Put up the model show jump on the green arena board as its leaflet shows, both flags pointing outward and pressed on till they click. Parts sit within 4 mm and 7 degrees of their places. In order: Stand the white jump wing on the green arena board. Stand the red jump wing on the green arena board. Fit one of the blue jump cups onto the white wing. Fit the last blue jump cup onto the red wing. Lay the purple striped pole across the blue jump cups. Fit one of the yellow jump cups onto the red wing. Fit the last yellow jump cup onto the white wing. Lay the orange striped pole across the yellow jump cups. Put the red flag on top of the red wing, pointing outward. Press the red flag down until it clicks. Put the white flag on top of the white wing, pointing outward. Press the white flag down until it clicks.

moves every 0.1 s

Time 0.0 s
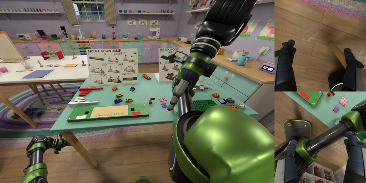C538 R537555315500599512569492572126t500425646i512574647m488574647e562573359 L353711330497599516595498531126t500575645i512426647m488426647e395633256 E464537

R500499499t500501500i500499500m500499500 L500499499t500499500i500501500m500501500
R503499497499499499500t500509500i500491500m500491500 L497499497t500491500i500509500m500509500
R507499494498496497500t500512500i500488500m500488500 L492499494t500488500i500512500m500512500
R515498489495492494500t500511499i500489499m500489499 L483499491501501501500t500489500i500511500m500511500
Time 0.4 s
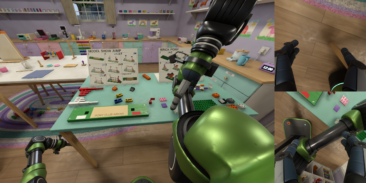C538 R539555314501599510567492574111t500435646i512563647m488563647e562573359 L351711329497599515595498531112t500565646i512436647m488436647e395632256 E464537

R524497484492487490500t500510499i500490499m500490499 L473498488503503502500t500489500i500511500m500511500
R534495481490483486500t500511500i500489500m500489500 L465496489506507506500t500489500i500511500m500511500
R541492480488480484500t500512500i500488500m500488500 L460493493510512512500t500489500i500511500m500511500
R546489482487479482500t500512500i500488500m500488500 L459488499514518518500t500489500i500511500m500511500
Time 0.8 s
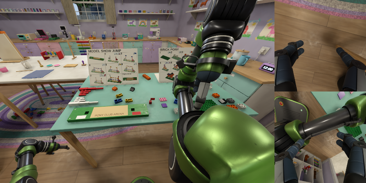C538 R551553307516599500549492587083t500449645i512550647m488550647e563573359 L339710327490596524598505521085t500552646i512449647m488449647e389627255 E464537

R549486486487478481500t500512500i500488500m500488500 L461484504518523523500t500489500i500511500m500511500
R550483490488478480500t500512500i500488500m500488500 L465480507519528527500t500489500i500511500m500511500
R551479495489478480500t500512500i500488500m500488500 L469476506519530529500t500489500i500511500m500511500
R551476500489478479500t500512500i500488500m500488500 L474471503518532530500t500489500i500512500m500512500
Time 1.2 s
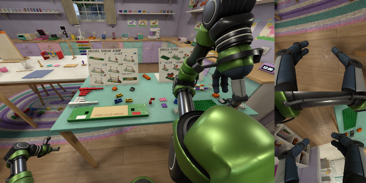C538 R569547304539592493523497597054t500464646i512535647m488535647e563573359 L326703330474582552594534493059t500538646i512463647m488463647e389633250 E464537

R551474505490478479500t500512500i500488500m500488500 L479468500517532531500t500488500i500512500m500512500
R549472511490477479500t500512500i500488500m500488500 L486466495515534532500t500494499i500504499m500504499
R548470516491477479500t500506499i500495499m500495499 L492464491513535534500t500481494i500515496m500515496
R545468521492477479500t500519494i500485496m500485496 L498463485510536535500t500495499i500504499m500504499
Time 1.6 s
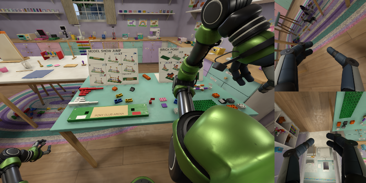C538 R587537308561579497497507600030t500476645i512524646m488524646e562573359 L321690328473559576564570469030t500522643i512476645m488476645e394641242 E464537

R543466525493477479500t500506498i500496499m500496499 L504462481508537536500t500484495i500513497m500513497
R539465530494476479500t500515495i500488497m500488497 L511463475505537537500t500506503i500497502m500497502
R535464535495476479500t500493503i500504502m500504502 L516464469503538538500
R530463539495475479500 L522467463499538538500t500509503
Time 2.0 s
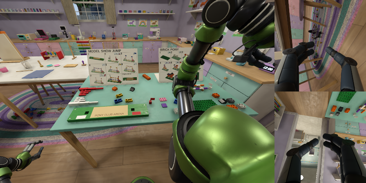C538 R601525320577563511472518594015t500484643i512517645m488517645e562573359 L325677320488545588509589456032t500525645i512475646m488475646e401649234 E464537

R526463543496475479500 L525469457496538539500
R520463546497474480500 L529473451492538539500
R516463549498474480500 L530475446489537539500
R510465549499475482500 L532478442486535537500
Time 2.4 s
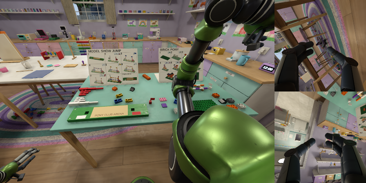C538 R608512337583544533451531581026t500478645i512521646m488521646e561573360 L335668302505552585449574457035t500527646i512474647m488474647e410656225 E464537

R505468547499476483500 L531480439483533536500
R502474540500480486500 L531481436481531535500
R500481529500485490500 L530482435479529534500
R499488517500491494500 L528482436478526531500
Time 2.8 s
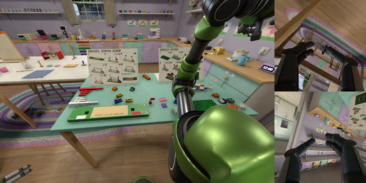C538 R609503350580533551440540569026t500478645i512521646m488521646e562573360 L346661280507573568411535471035t500527646i512474647m488474647e421662217 E464537

R499494507500495497500 L525483440478522527500
L519486450481517521500
L514490463486512515500
R500499499 L508494478491507509500
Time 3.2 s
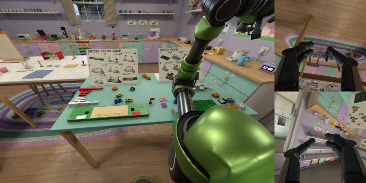C537 R609502352579531553438542567026t500478645i512521646m488521646e562573360 L352657263498587550401506485035t500527646i512474647m488474647e429664212 E464537

L504497490
hold
L500500499
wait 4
R500499497
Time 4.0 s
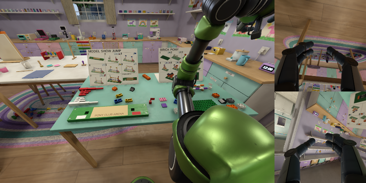C537 R609502352579531553438542567026t500478645i512521646m488521646e562573360 L352657261497588548401504486035t500527646i512474647m488474647e431664211 E464537

hold
hold
hold
R500499498
R500498498 L500499499
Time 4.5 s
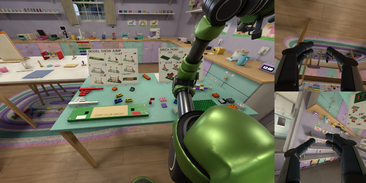C537 R609502352579531553438542567026t500478645i512521646m488521646e562573360 L352657261497588548401504486035t500527646i512474647m488474647e430664211 E464537

R500496498e499497500 L500496499e500497500
R500492498e499494500 L500492499e500493500
R500488499e499490500 L500488499e500488500
R500484499e499486500 L500485499e500485500
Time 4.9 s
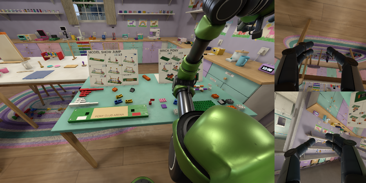C538 R609502352579531553438542567026t500478645i512521646m488521646e562574360 L352656261497588548401504486035t500527646i512474647m488474647e430665211 E464537

R500480499e499482500 L500481499e500481500
R500477498e499478500 L500478499e500477500
R500473498e499475500 L500474499e499475500
R500470498e499472500 L500471499e497474501
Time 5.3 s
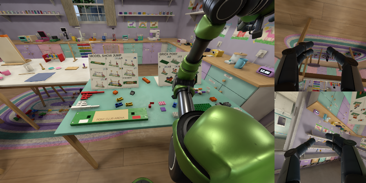C537 R609501352579531553438542567026t500478645i512521646m488521646e562574360 L352656261497588548401504486035t500527646i512474647m488474647e430665211 E464537

R500469498e498471500 L500470499e496474502
R500470498e498472500 L500471500e497474501
R500472498e498473500 L500472500e498474501
R500473498e498475500 L500473500e499474500
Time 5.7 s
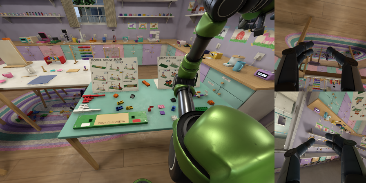C537 R609500352579531553438542567026t500478645i512521646m488521646e562572360 L352655261497588548401504486035t500527646i512474647m488474647e429665212 E464537

R500474499e498476500 L500474499e500474500
R500474499e498476500 L500474499e500474500
R500473498e498475500 L500474499e500474500
R500474498e499476500 L500475499e500474500
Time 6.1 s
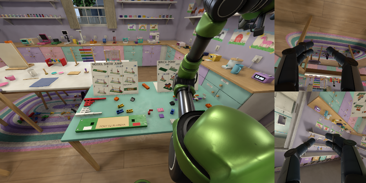C538 R609500352579531553438542567026t500478645i512521646m488521646e562572359 L352655261497588548401504486035t500527646i512474647m488474647e429665212 E464537

R500474498e499475500 L500474499e500474500
R500475498e498476500 L500475499e500474500
R500473498e498475501 L500473499e499474500
R500473498e498475501 L500474499e500474500
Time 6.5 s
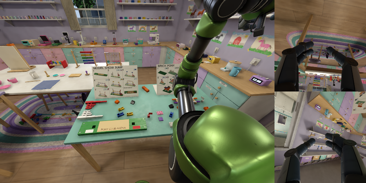C538 R609500352579531553438542567026t500478645i512521646m488521646e562572359 L352655261497588548401504486035t500527646i512474647m488474647e429665212 E464537

R500474498e498475501 L500474499e500474500
R500473498e498475501 L500474499e499474500
R500474498e498475501 L500474499e499475500
R500473499e498475501 L500474499e499475500
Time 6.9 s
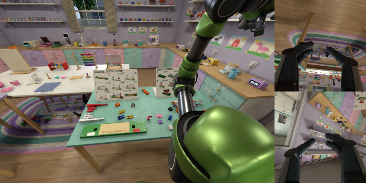C537 R609500351579531553438542567026t500478645i512521646m488521646e562572359 L352655261497588548401504486035t500527646i512474647m488474647e429665212 E464537

R500474499e498476501 L500475499e500475500
R500475498e498476501 L500475499e500475500
R500475498e498477500 L500476499e500475500
R500475498e498477500 L500476499e500475500
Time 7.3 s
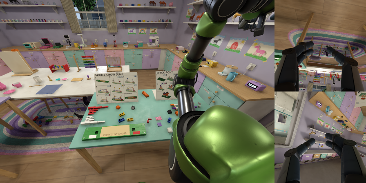C537 R609500352579531553438542567026t500478645i512521646m488521646e562572359 L353655261497588548401504486035t500527646i512474647m488474647e429665212 E464537

R500475498e498477500 L500476499e500475500
R500474498e498475500 L500474499e499475500
R500474498e498476500 L500475499e499475500
R500475498e498476500 L499475499e500475500
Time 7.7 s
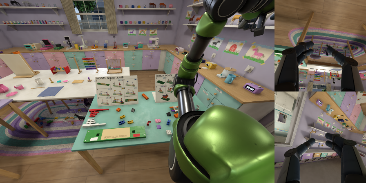C537 R609500352579531553438542567026t500478645i512521646m488521646e562572359 L353655261497588548401504486035t500527646i512474647m488474647e429665212 E464537

R500475498e498476500 L499475499e500474500
R500474498e498476501 L500474499e500474500
R500473498e498475501 L500474499e500474500
R500473498e498475501 L500474498e500474500
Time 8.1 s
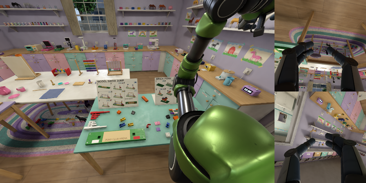C538 R609500352579531553438542567026t500478645i512521646m488521646e562573359 L352655261497588548401504486035t500527646i512474647m488474647e429665212 E464537

R500473498e498474501 L500474498e500474500
R500473498e498474501 L500473499e499474500
R500473498e498475501 L500473499e499474500
R500474498e498476501 L500474499e500474500
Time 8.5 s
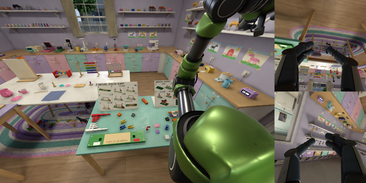C537 R609500352579531553438542567026t500478645i512521646m488521646e562572359 L352655261497588548401504486035t500527646i512474647m488474647e429665212 E464537

R500473498e498475501 L500474499e500474500
R500473498e498475501 L500474499e500474500
R500473498e498475500 L500474499e500474500
R500475498e498477500 L500476499e501474499
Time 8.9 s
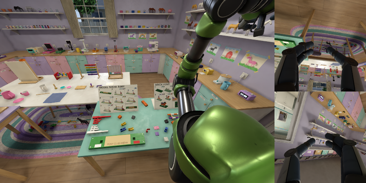C537 R609500352579531553438542567026t500478645i512521646m488521646e562572359 L352655261497588548401504486035t500527646i512474647m488474647e429665212 E464537

R500478498e498480500 L500479499e503475499
R500482498e498484500 L500483498e504478498
R500486498e498488500 L500487498e503483499
R500490498 L500491498e501489500
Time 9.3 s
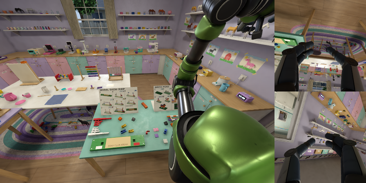C537 R609502352579531553438542567026t500478645i512521646m488521646e562574359 L352657261497588548401504486035t500527646i512474647m488474647e431665211 E464537

L500494499
hold
hold
hold
E500501
